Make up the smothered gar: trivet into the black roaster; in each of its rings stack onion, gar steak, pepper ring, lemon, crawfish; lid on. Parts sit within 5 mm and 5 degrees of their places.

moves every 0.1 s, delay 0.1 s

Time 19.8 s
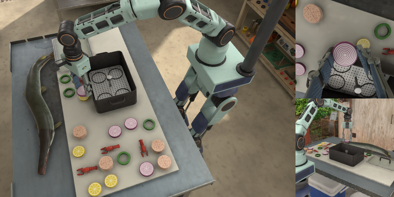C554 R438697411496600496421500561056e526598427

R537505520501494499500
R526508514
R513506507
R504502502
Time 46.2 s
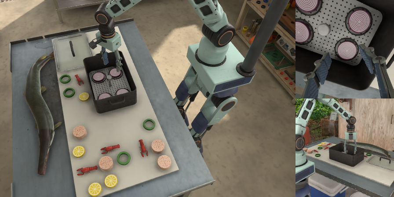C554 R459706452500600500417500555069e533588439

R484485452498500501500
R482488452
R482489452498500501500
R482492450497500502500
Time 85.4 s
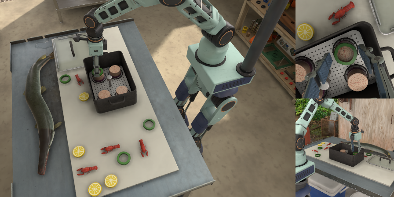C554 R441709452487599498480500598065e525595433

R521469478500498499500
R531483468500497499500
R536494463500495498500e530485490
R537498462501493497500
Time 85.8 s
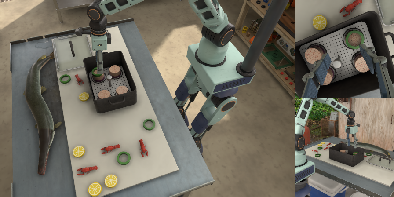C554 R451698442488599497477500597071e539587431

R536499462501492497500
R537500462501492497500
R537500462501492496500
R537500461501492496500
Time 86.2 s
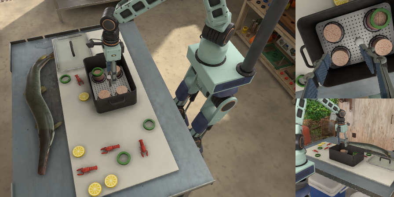C554 R467697425491600498466499594071e550583429

R536500462500492497500
R537500463500492497500e520495497
R537501463501492497500
R536505462501492497500
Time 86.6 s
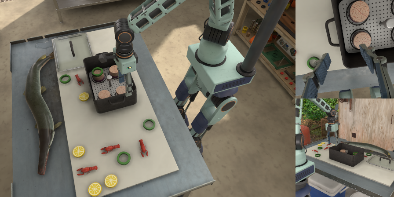C554 R483697409496600498455500589071e559580428

R533515465501493497500
R530526469501494498500
R527532471501495498500
R526532472500496499500
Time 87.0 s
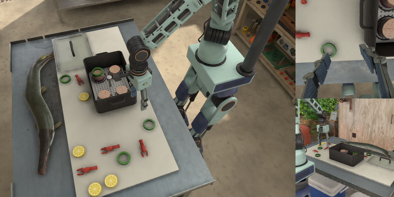C554 R497706394499600500446499584071e562582421

R522527477
R516519484
R509509492
hold
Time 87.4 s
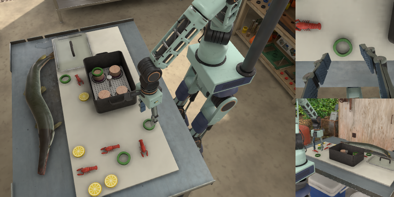C554 R505716385499600500444499583071e562585416

R500500500
hold
hold
hold
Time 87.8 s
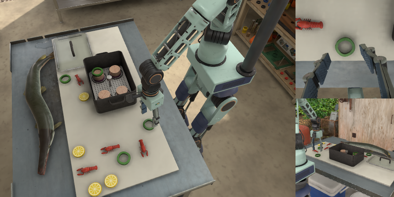C554 R506716385500600500444500583071e562585416

R500509500e499505492
R499518501500501499500
R499524501
R499523500
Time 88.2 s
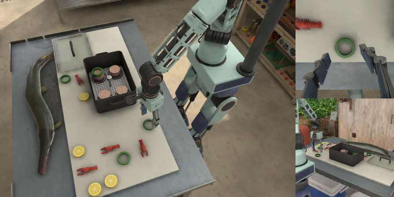C554 R505721385500600500444500583071e560589412

R501519500
R500512500500500501479
R500506500
R500503500
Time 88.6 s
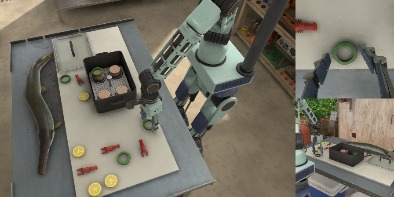C554 R505728385500600500445500583069e558591409

hold
hold
hold
hold
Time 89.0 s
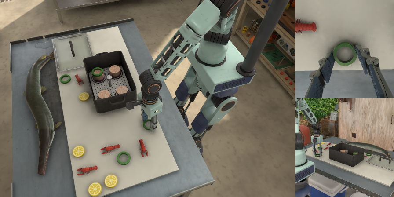C554 R505729385500600500444500583052e558591409

hold
hold
R499490501
R497478503
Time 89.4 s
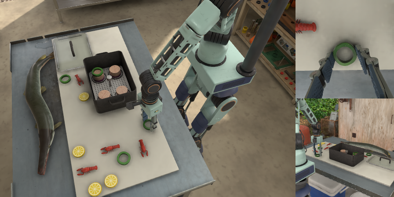C554 R505729385500600500444500583051e558591410

R492466510500499500500
R486459518500498500500
R481458525500496499500
R478461529500495499500
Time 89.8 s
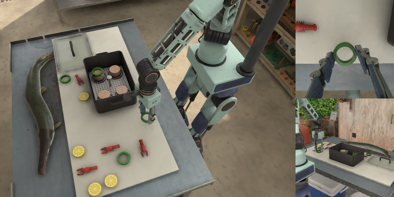C554 R501713391500600500443500582051e561583421

R476463531500494500500
R474466532501493500500e499492520
R472477536501491500500e493497513
R469490539501491500500e486501508
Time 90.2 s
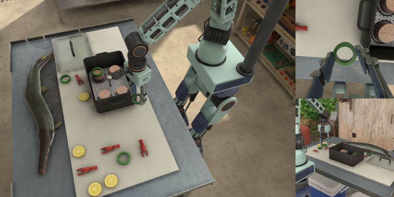C554 R490698404500600500435500576051e559579430

R467498542500491500500e480504505
R467502541500491500500
R474506533501494500500
R482508523
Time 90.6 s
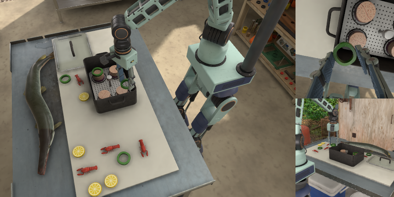C554 R477697422501600499425501566051e550582432

R491506512500499501500
hold
hold
hold
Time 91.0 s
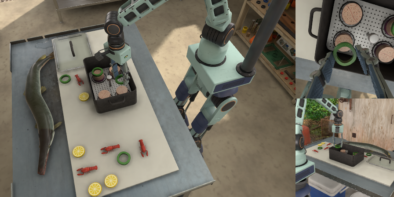C554 R473699427500600499424501565051e548582432

hold
hold
R500511498
R499523497
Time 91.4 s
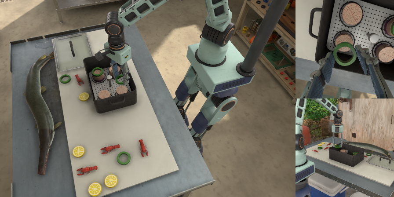C554 R473699426500600500424500565051e547583431

R499531498
R500532500
R500526500
R500516500500500500513
